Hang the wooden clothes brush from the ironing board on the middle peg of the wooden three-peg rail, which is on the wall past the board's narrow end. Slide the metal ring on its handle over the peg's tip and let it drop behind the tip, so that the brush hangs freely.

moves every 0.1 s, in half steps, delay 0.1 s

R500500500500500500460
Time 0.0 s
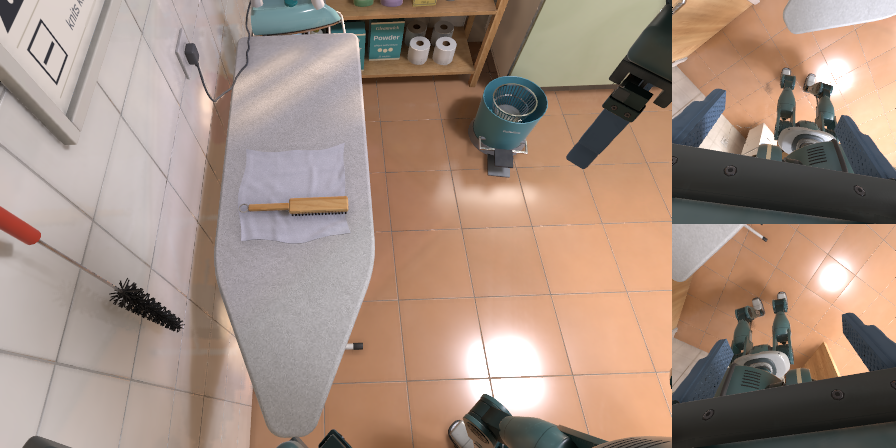C564 R567584317500600500569500572110e629565295 L487584233500600500568500573110e513565172

R495510504500498500460
R487524510503496501460e502512523
R477544517503492503462e502526543
R468562526504488505500e500538559
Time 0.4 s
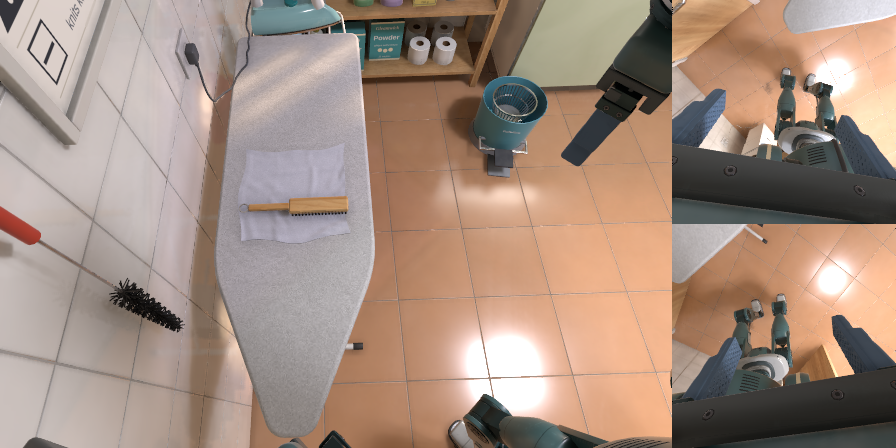C564 R565587318499600501567500574087e629566297 L487584233500600500568500573110e513565172

R459574532505484506500e497548565
R456582533508482507500e493546558
R454586534508484507500e491538544
R452586535507484506500e489530534
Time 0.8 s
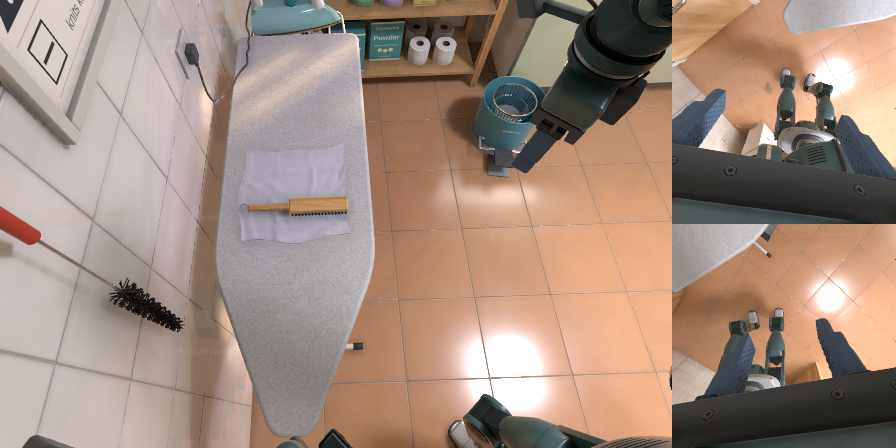C564 R556604325495600506558499581063e629575310 L487584233500600500568500573110e513565172

R453586537507482506500e485528531
R453588537508482507500e485530529
R454586534508482507500e483532525
R454586534507484506500e478532525
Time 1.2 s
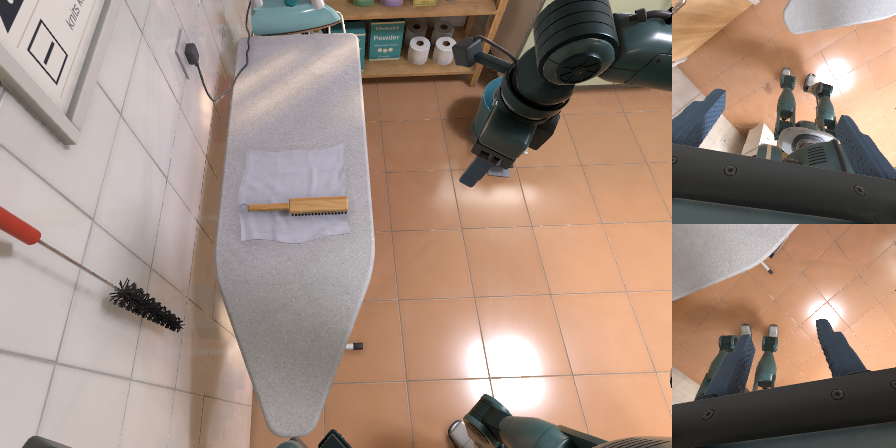C564 R546623333489599510547496588063e625582317 L487584233500600500568500573110e513565172

R452586535507484506500e476532524
R452586535508482507500e475534522
R452586535508482507500e472536521
R454586534506484508500e470538520
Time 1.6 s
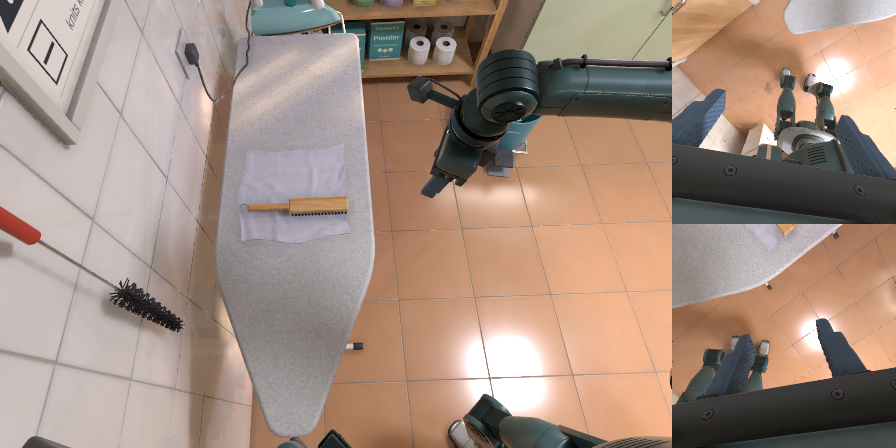C564 R537640340484598513537494593063e620589322 L487584233500600500568500573110e513565172

R452586535506484508500e467540519
R452586535508482507500e464542516
R452584535508482507500
R452586535508484507500
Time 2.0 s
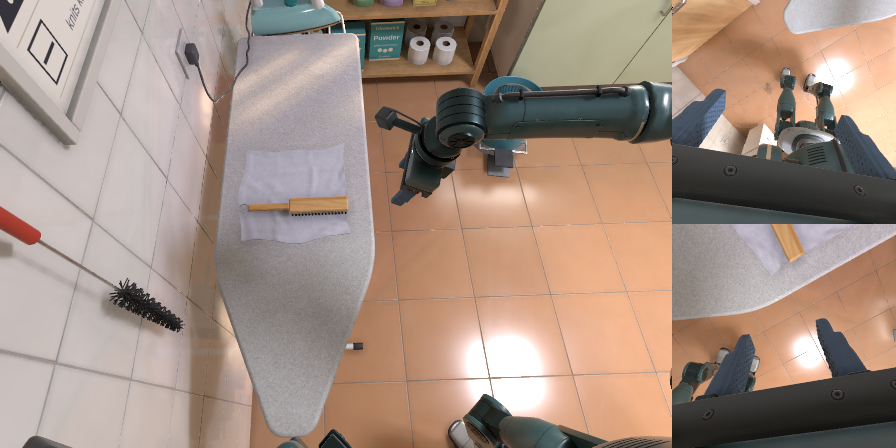C564 R527659347477596515525491596063e612598326 L487584233500600500568500573110e513565172

R452586535508484507500
R452586535508484507500e457552506
R452584535508482507500
R452584535508482507500
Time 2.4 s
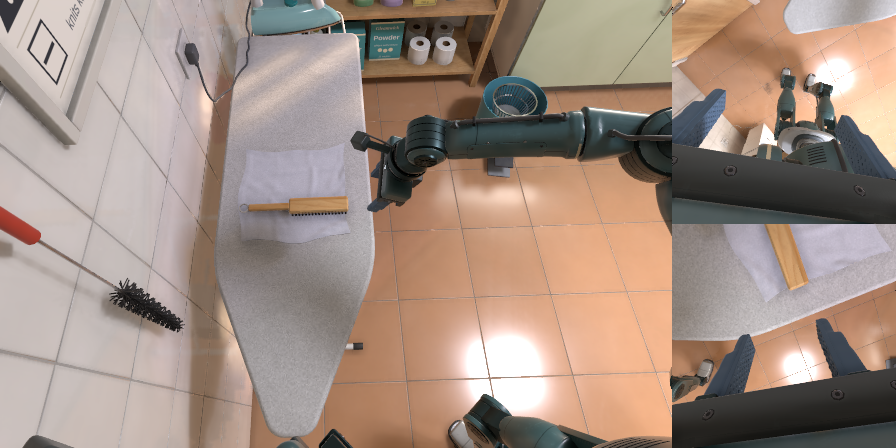C564 R516678355471594517513486598063e603610328 L487584233500600500568500573110e513565172

R454582534507484506500
R457574531507486506500
R465560525507488506500
R473546519504492505500
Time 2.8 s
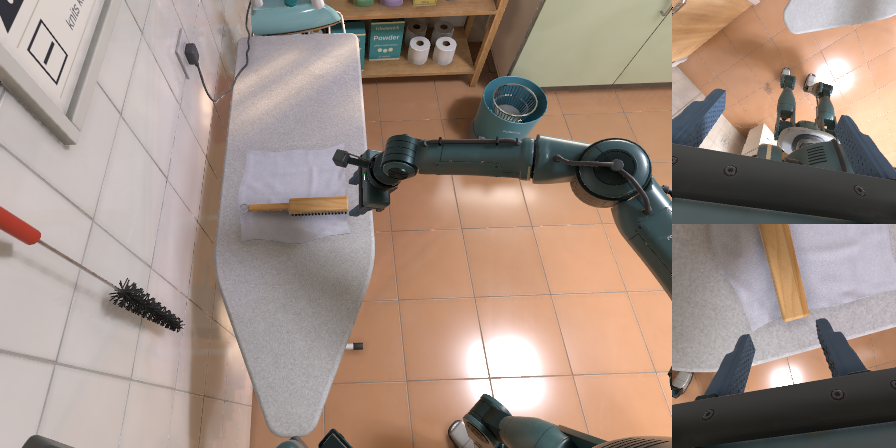C564 R506698362464592518500481598063e594625328 L487584233500600500568500573110e513565172

R483526512503496503500
R494510505
hold
hold
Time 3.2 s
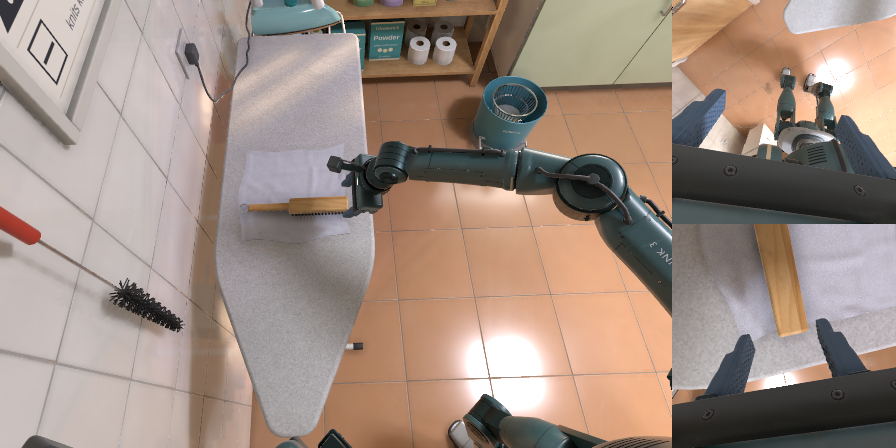C564 R503702365462591519497479598063e590631326 L487584233500600500568500573110e513565172

R498502501
R495514509499500503500e493508494
R491528515
R487538519499498503500
R485544516
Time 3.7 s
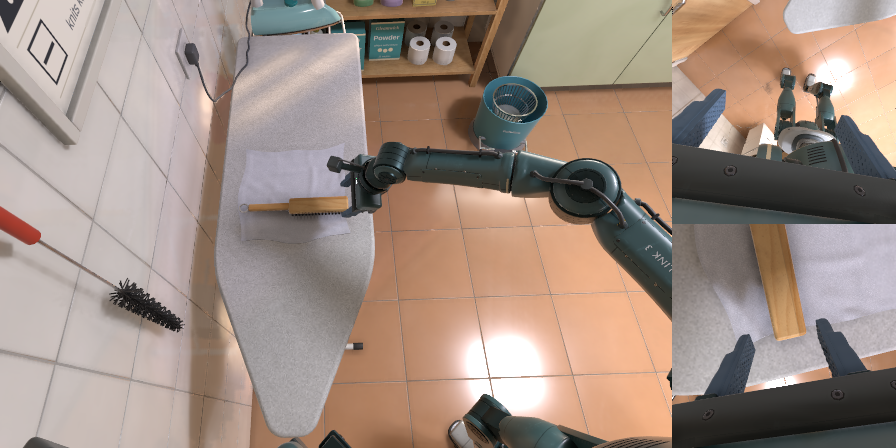C564 R502705366461590518498479598063e588634325 L487584233500600500568500573110e513565172

R490542511501500502500
R493534508
R493526508
R494520505
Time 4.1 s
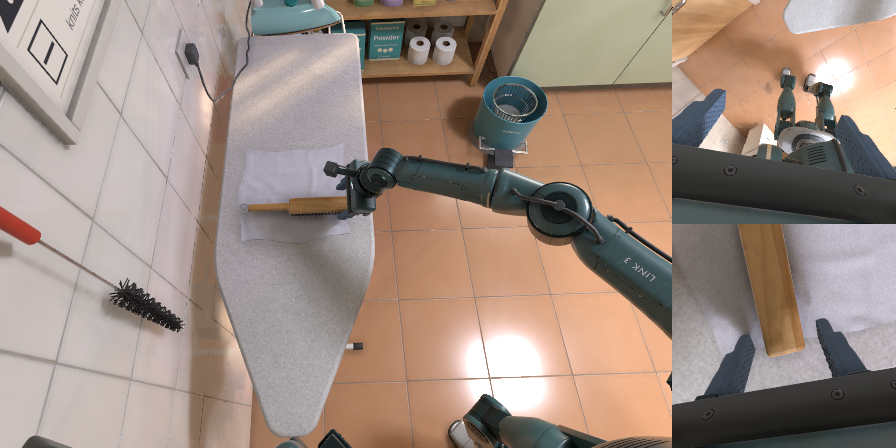C564 R500713369460590518497480598063e582643321 L487584233500600500568500573110e513565173

R496510502
hold
hold
R498500501500500500460
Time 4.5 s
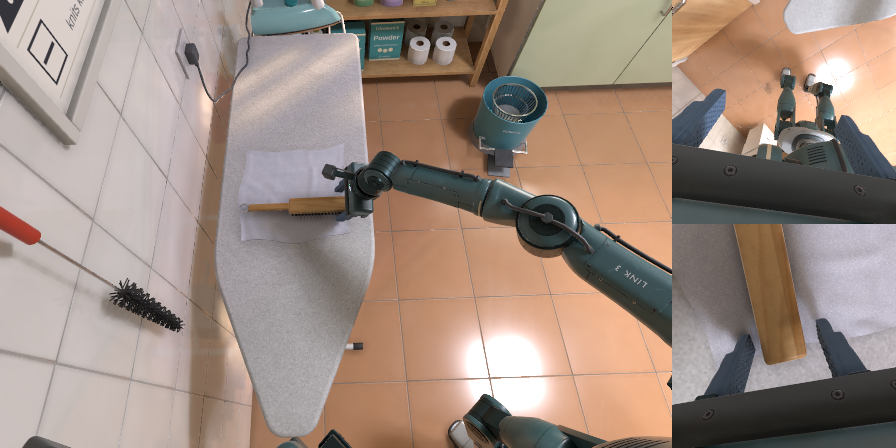C564 R499717369460590518497480598062e580647318 L487584233500600500568500573110e513565172

R500500500500500500460
R500502500500500500460
R501500502500500500460
R500500500500500500460
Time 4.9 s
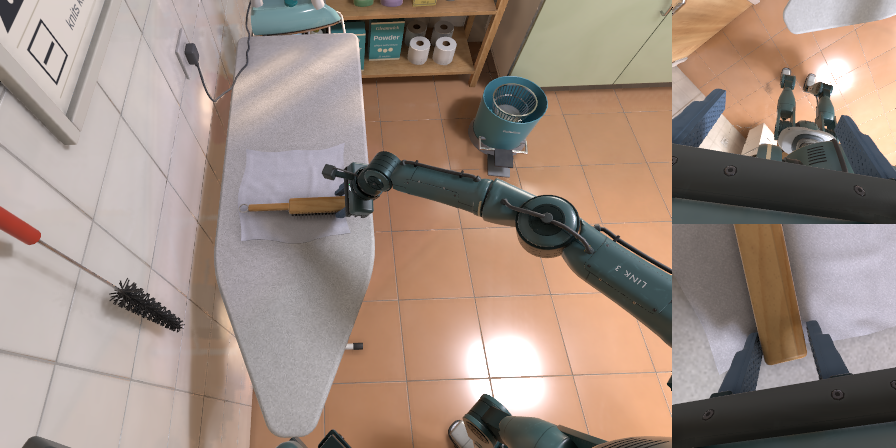C564 R499717370460590518497479598042e579647318 L487584233500600500568500573110e513565172

R500500500500500500490
R500500500500500500490
R500500500500500500490
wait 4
R499488498
R498472496
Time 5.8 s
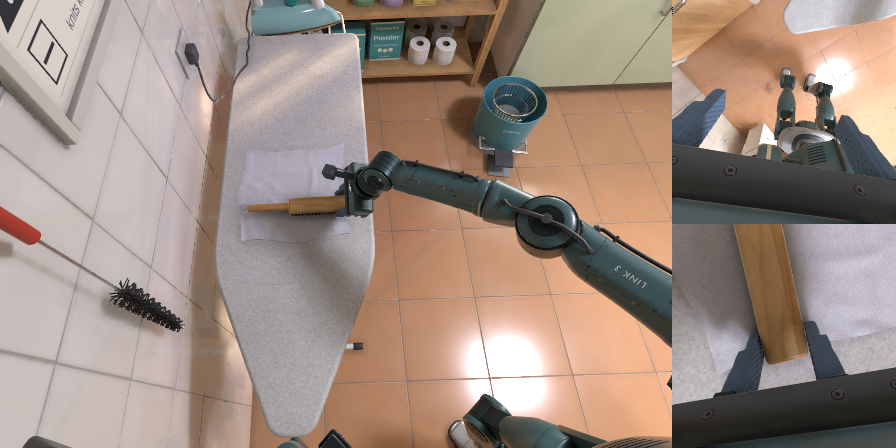C564 R499717370460590518497479598041e579647318 L487584233500600500568500573110e513565172

R498458490
R499454483
R497456479
R495464480e509462509
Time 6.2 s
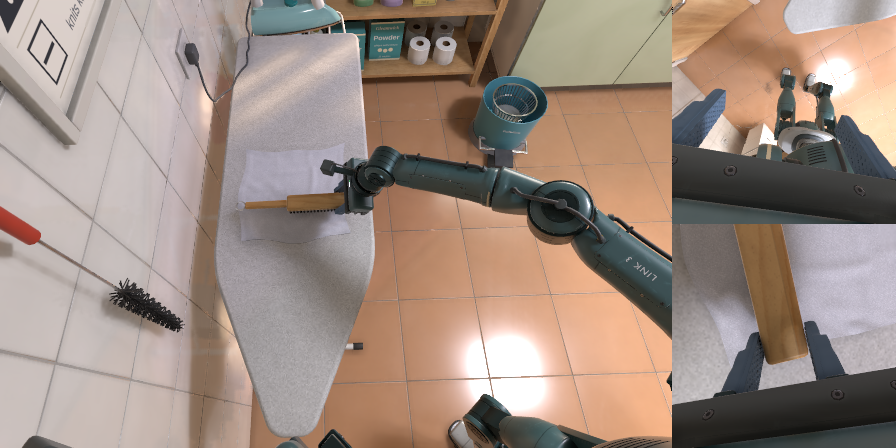C564 R498711368460590518497479598041e583640322 L487584233500600500568500573110e513565172

R496480486
hold
hold
R501500502
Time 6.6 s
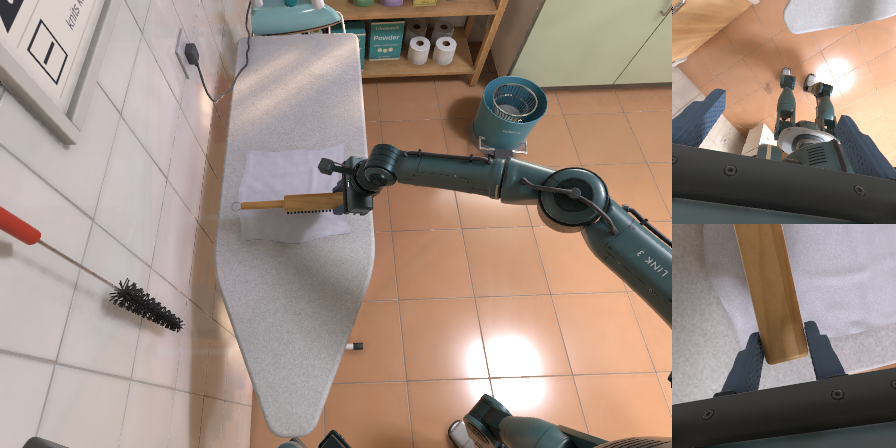C564 R497704364460590518497479598041e584635323 L487584233500600500568500573110e513565172

R501496497
R499480483501500506500
R500462465499500513500
R500444447498500516500
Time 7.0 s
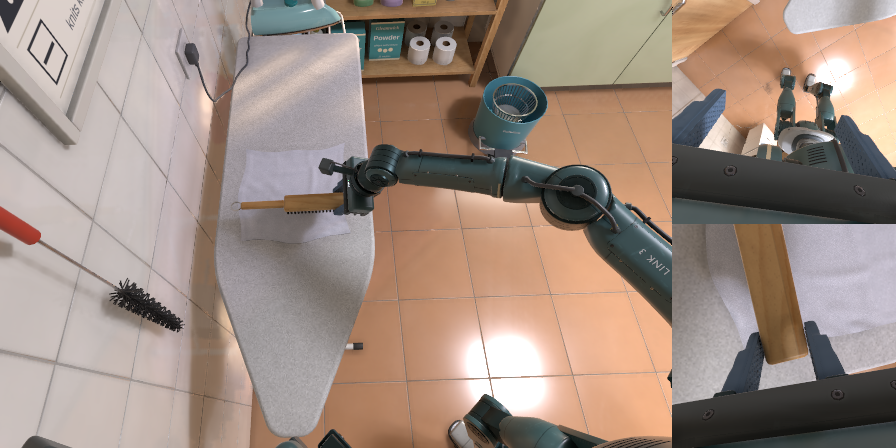C564 R497703363459589518498479598041e586633324 L487584233500600500568500573110e513565172

R498432433498500521500e548434518
R495424426497500523500e544428509
R496422423497500523500e540440506
R491420423497498523500e537456505
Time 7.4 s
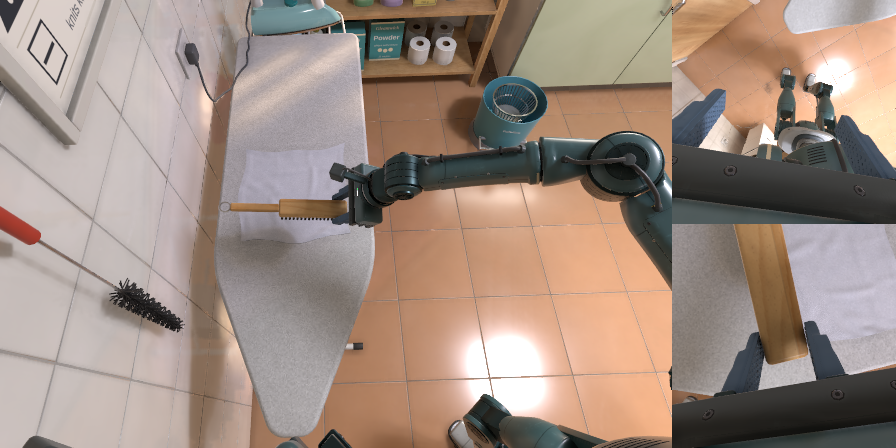C564 R497689350446582518501480598041e596619328 L487584233500600500568500573110e513565172

R489422422497498523500
R487420423497500523500
R485420423497500523500
R483420424497500523500
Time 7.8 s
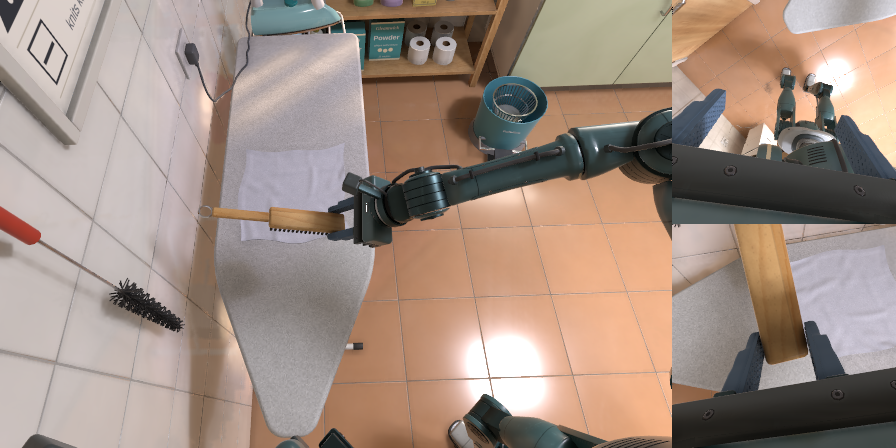C564 R495672333432572517504481598041e603609328 L487584233500600500568500573110e513565172

R482422427497500523500e506468489
R480420426497500523500e501474488
R478420427497500523500e495482489
R477420429497500523500e491484489
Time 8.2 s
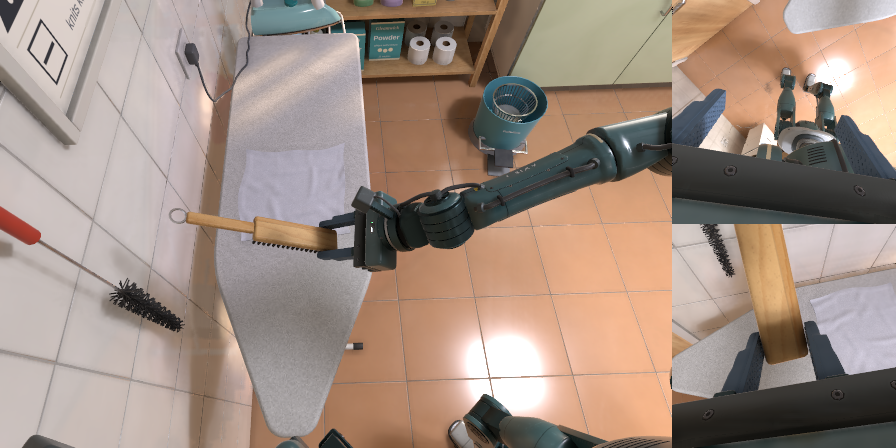C564 R491654317421559516507483598041e604602325 L487584233500600500568500573110e513565172

R477420429499500522500
R474418428499500522500
R472418429499500522500
R472418429499500522500e472482477
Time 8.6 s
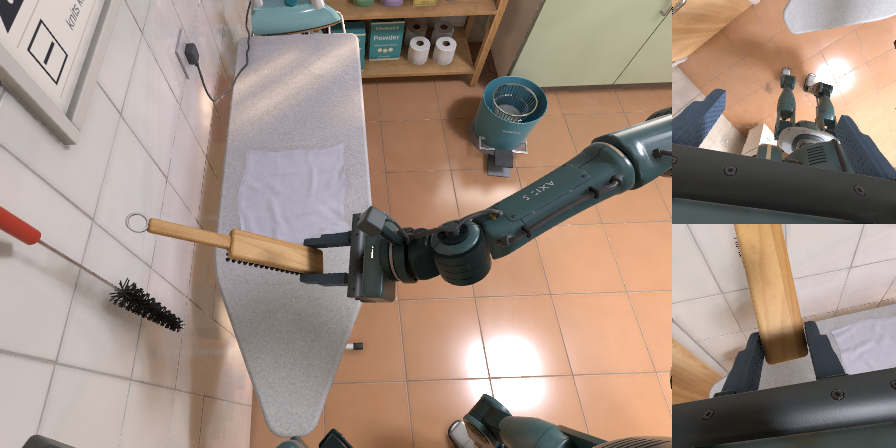C564 R485636301412545515510486599041e601598323 L487584233500600500568500573110e513565172

R471418432499500522500e470478472
R470418434498500521500
R469422437498500521500
R466432443500500520500
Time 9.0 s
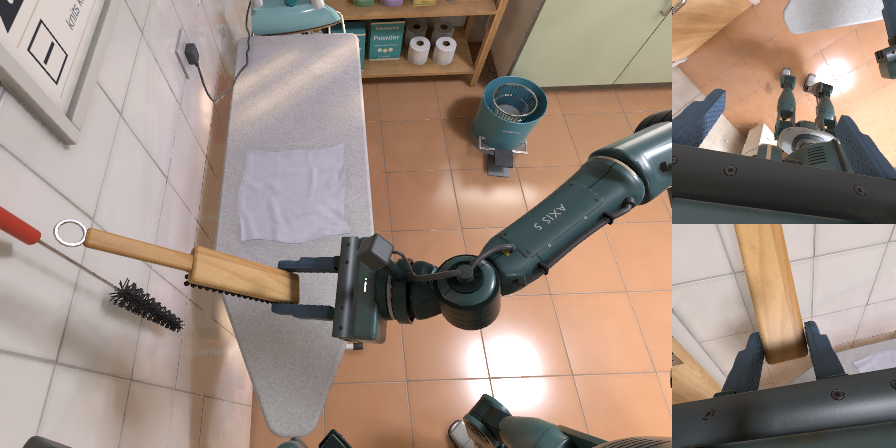C564 R479618286406531515512489599041e595594317 L487584233500600500568500573110e513565172

R461448452499498518500e459494468
R453468464498498516500e457502469
R447486476499500513500
R449498484500500511500
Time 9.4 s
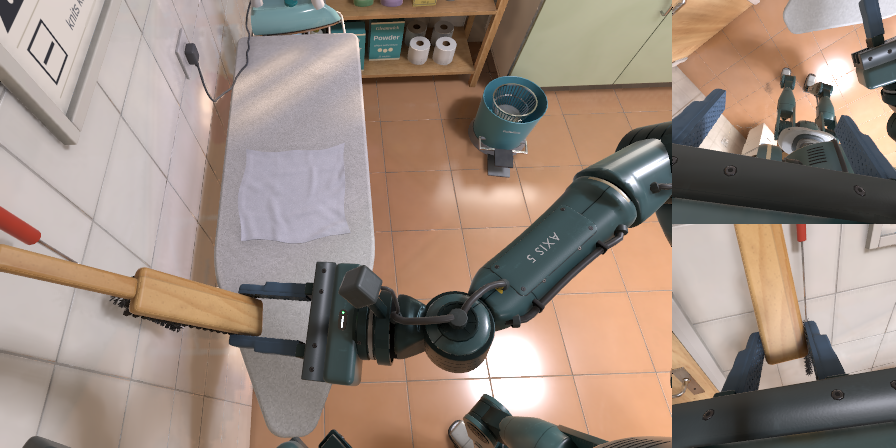C564 R470607276403518514513491599041e586593310 L487584233500600500568500573110e513565172

R456502489500500509500
R465502492499500507500
R474500492501500506500
R487500495
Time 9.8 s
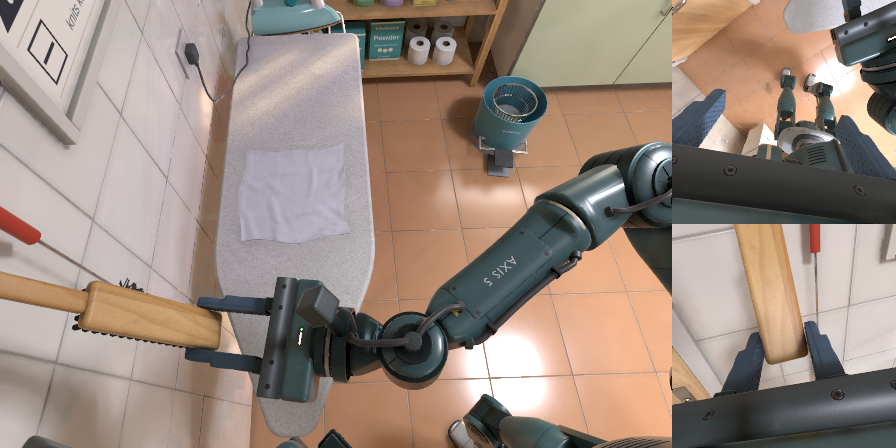C564 R460607273402512515514492599041e577598305 L487584233500600500568500573110e513565172

R496500500
R500500500
hold
hold
R493504499
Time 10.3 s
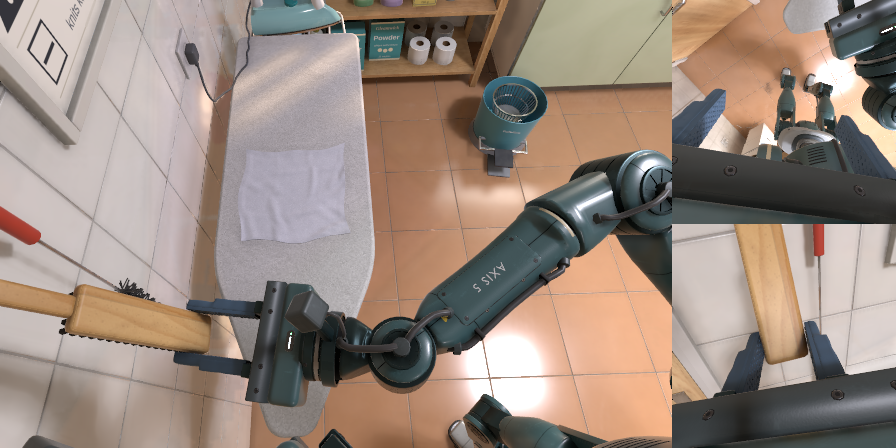C564 R459607272402510515514492599041e576599305 L487584233500600500568500573110e513565172

R486508498
R483510497
R482510499499500503500
R478514499500500504500
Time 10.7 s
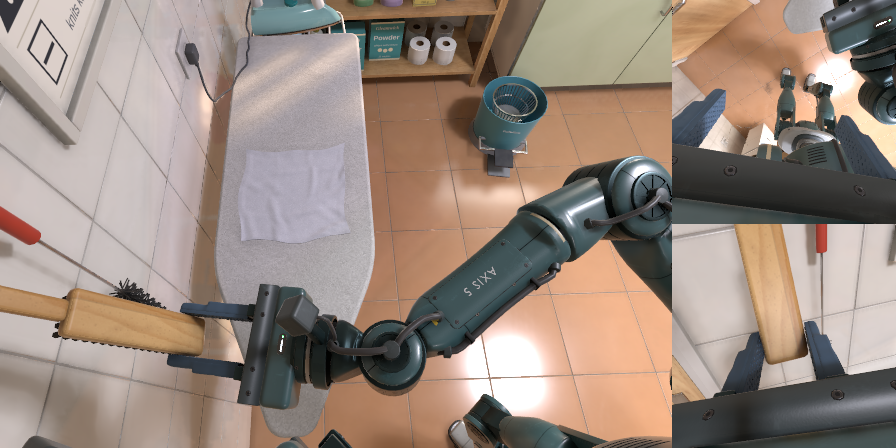C564 R456608272402510515514492599041e574600303 L487584233500600500568500573110e513565172

R475518498499500507500
R471520498500500509500e477526488
R471522498500500509500
R470522501500500511500
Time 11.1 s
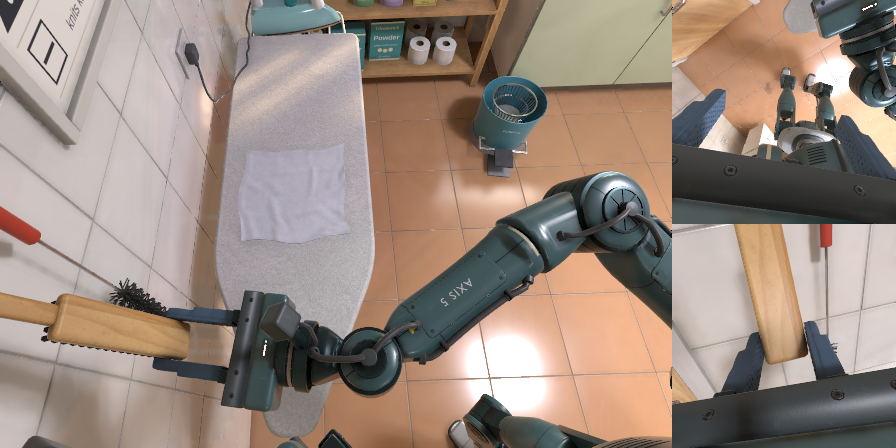C564 R452612271401507515514493599041e569605301 L487584233500600500568500573110e513565172

R467522500499498512500
R463518501498494514500
R464514503498492516500
R467510504498492516500
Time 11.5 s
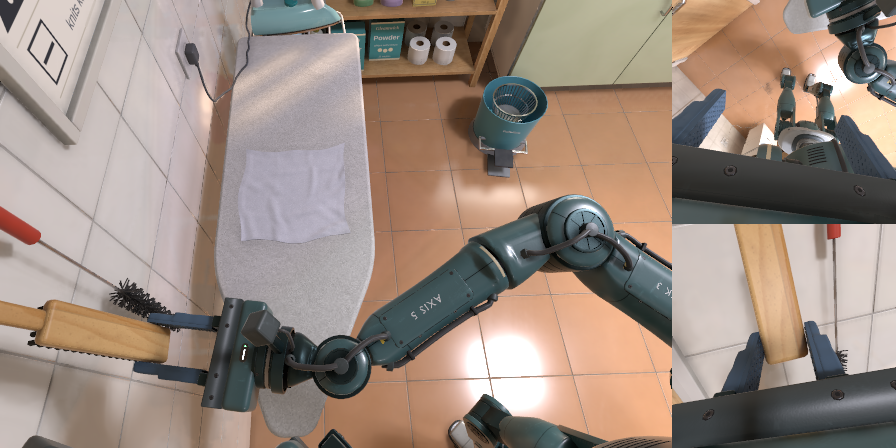C564 R443617271401497513513495599041e564615299 L487584233500600500568500573110e513565172

R468508501498492516500
R468508501498492516500
R467508500498492514500
R469506499498490514500
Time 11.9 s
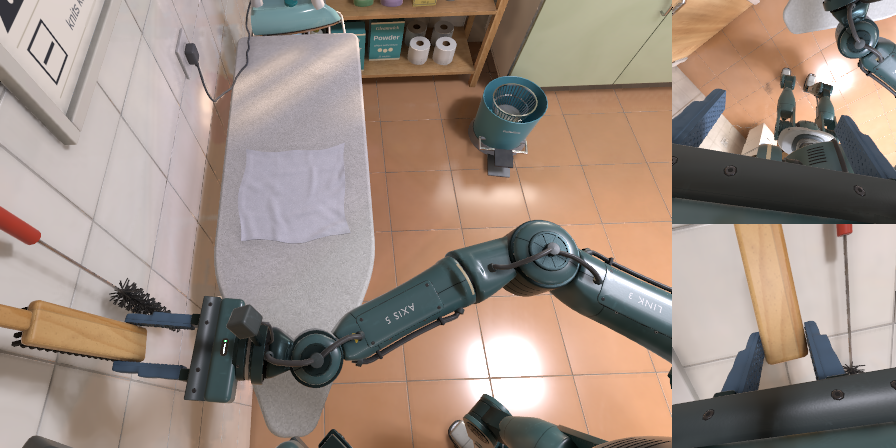C564 R437619272401487507508497600041e560627296 L487584233500600500568500573110e513565172

R471504500498490516500e482546464 Le502500499
R476500500498492516500e482538460
R479504498499494512500e486536458
R482504499499496507500
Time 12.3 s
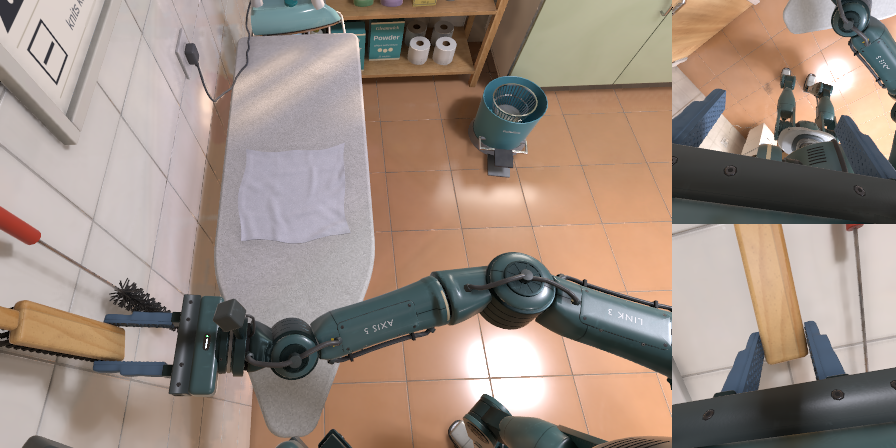C564 R430620272403477501501499600041e556637288 L487584233500600500568500573110e513565173

R488504499500498504500
R495502498
hold
hold
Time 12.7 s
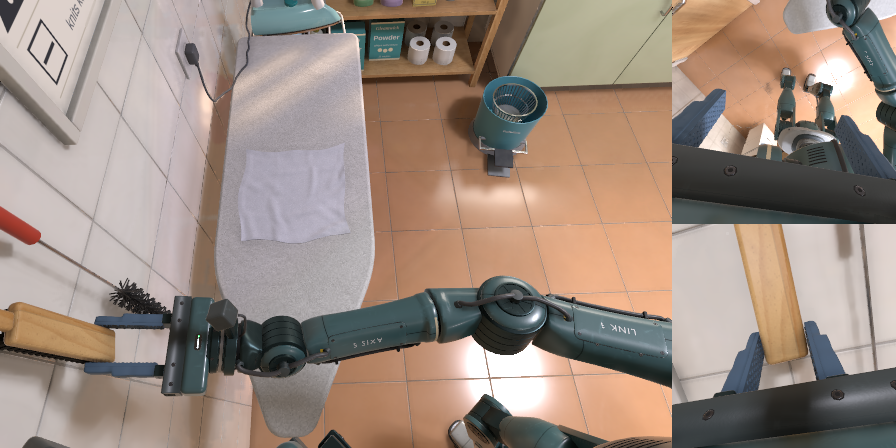C564 R427622272404472498498499600041e554639282 L487584233500600500568500573110e513565172

hold
R500498500500500500521
hold
R500500500
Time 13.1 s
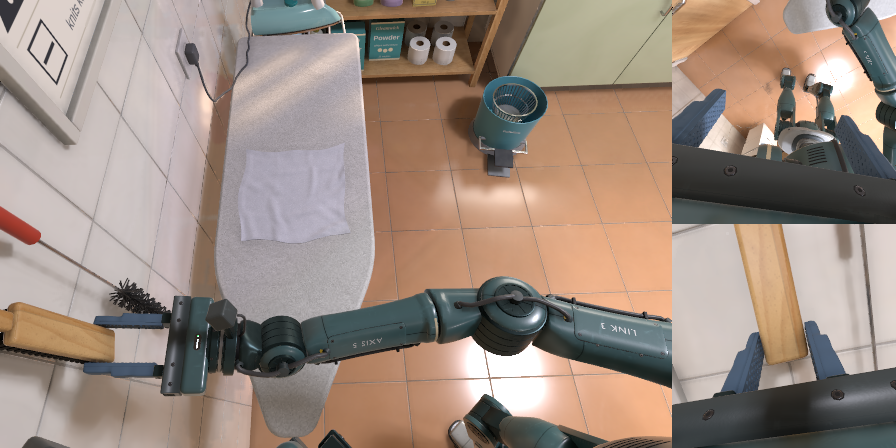C564 R427621272404472498498499600046e554639282 L487584233500600500568500573110e513565172

hold
hold
hold
R503500501500500500533
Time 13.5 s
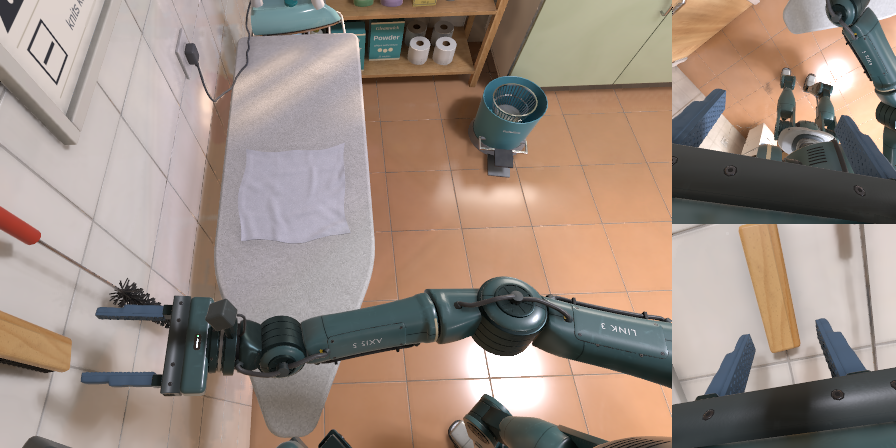C564 R427621272404472498498499600062e554639282 L487584233500600500568500573110e513565172

R515500500
R531498501501500502500
R549498502
R563500502
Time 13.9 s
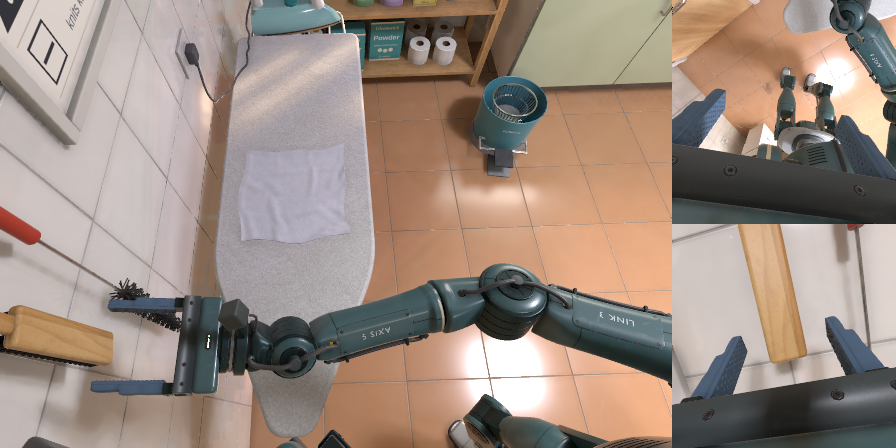C564 R430621272404472498498499600080e556642287 L487584233500600500568500573110e513565172

R569500502
R566500501
R555500499
R539500500
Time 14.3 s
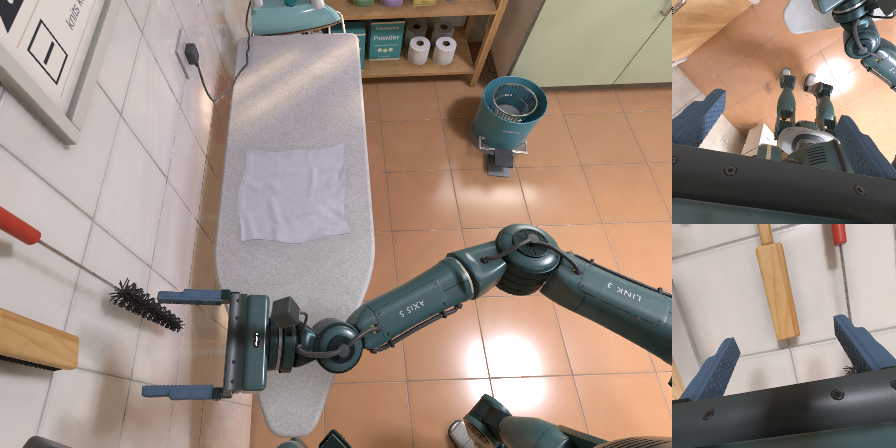C564 R445622272404472498498499600095e565643303 L487584233500600500568500573110e513565172

R520498500
hold
R500500500
hold
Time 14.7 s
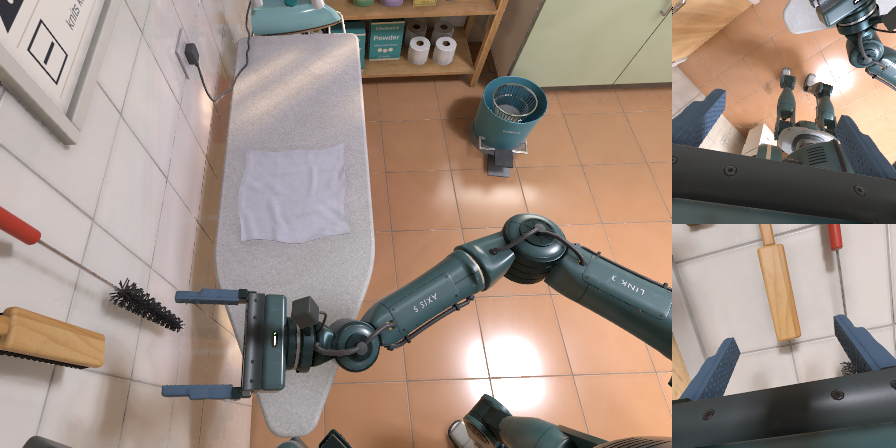C564 R449621272404472498498499600095e568643308 L487584233500600500568500573110e513565172

hold
hold
hold
hold
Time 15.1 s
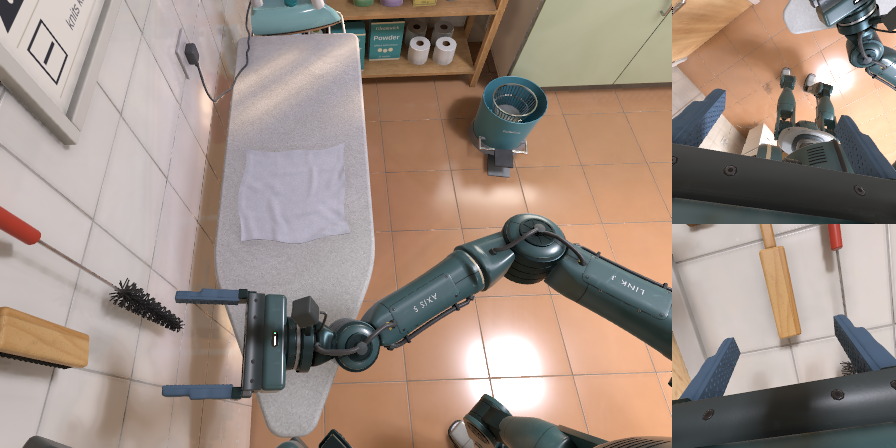C564 R449622272404471498498499600095e568643308 L487584233500600500568500573110e513565172

hold
hold
hold
hold
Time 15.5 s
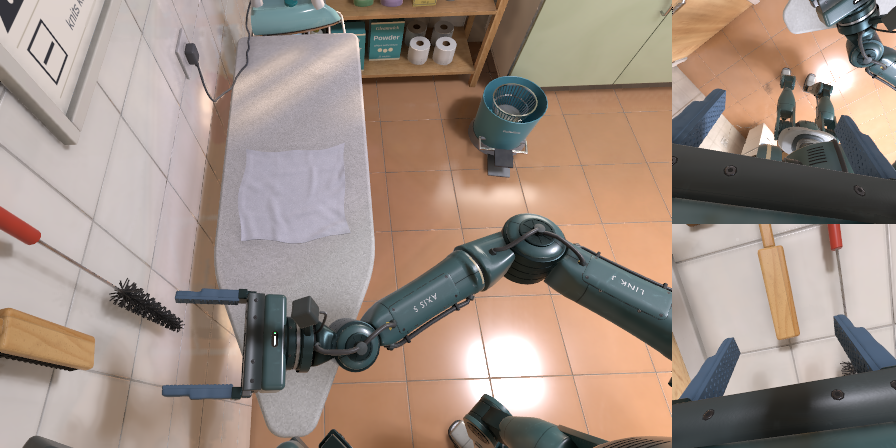C564 R449622272404471498498499600095e568643308 L487584233500600500568500573110e513565172

hold
hold
hold
hold
